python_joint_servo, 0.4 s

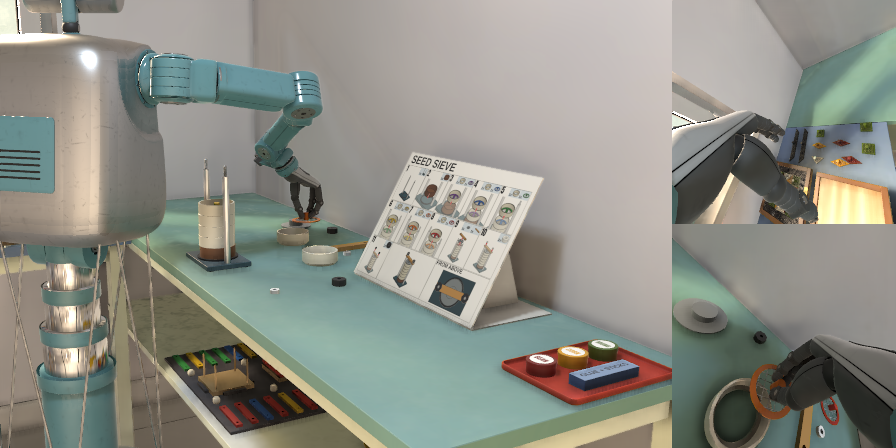R joints 89 48 -113 90 43 -67 108, 557 -364 841, 0 -1 -100, 70 -71 1, 7, tips 15 36 124, 24 57 125, 7 58 125. L joints 119 94 -95 127 79 -74 35, 410 400 1099, 0 0 -100, -100 0 0, 96, tips 15 12 123, 24 -106 124, 7 -106 125. Torso joints 318. Base. Camera -1454 -1033 1273, 94 27 -21, 28 -96 0
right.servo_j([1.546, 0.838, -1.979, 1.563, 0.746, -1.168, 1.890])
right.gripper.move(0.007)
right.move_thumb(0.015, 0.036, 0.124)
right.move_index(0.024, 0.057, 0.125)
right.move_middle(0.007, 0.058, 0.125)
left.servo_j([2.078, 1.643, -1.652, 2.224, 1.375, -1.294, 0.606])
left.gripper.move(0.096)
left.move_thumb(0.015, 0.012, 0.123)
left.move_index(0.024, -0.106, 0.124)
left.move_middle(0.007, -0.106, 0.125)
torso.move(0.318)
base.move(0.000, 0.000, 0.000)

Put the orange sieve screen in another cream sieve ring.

right.servo_j([1.501, 0.793, -1.970, 1.616, 0.706, -1.231, 1.982])
right.gripper.move(0.000)
right.move_thumb(0.017, 0.044, 0.121)
right.move_index(0.023, 0.053, 0.124)
right.move_middle(0.006, 0.053, 0.123)
left.servo_j([2.079, 1.643, -1.651, 2.224, 1.377, -1.296, 0.606])
